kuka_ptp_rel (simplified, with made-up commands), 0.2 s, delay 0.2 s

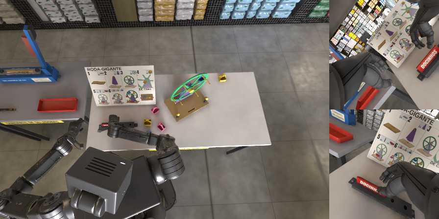R joints 20 11 -55 97 -10 -75 84, 479 26 90, 10 31 -94, 94 -34 -1, 17, tips 12 24 105, 20 54 105, 6 54 105, -8 34 56, -18 33 50. L joints 38 62 -72 116 4 -30 56, 497 180 161, 37 -10 -93, -78 51 -36, 28, tips 13 -19 104, 20 -59 105, 5 -60 105, -8 -34 55, -18 -32 50. Torso joints 813. Base. Camera 33 -164 1228, 33 -14 -93, -38 -93 1

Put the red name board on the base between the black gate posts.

R: PTP_REL {A1 0.02, A2 -0.11, A3 -0.01, A4 -0.14, A5 -0.07, A6 0.13, A7 0.03}
R: GRIP(16.7)
L: PTP_REL {A1 -0.02, A2 0.04, A3 0.01, A4 -0.05, A5 0.01, A6 0.10, A7 0.02}
L: GRIP(27.7)
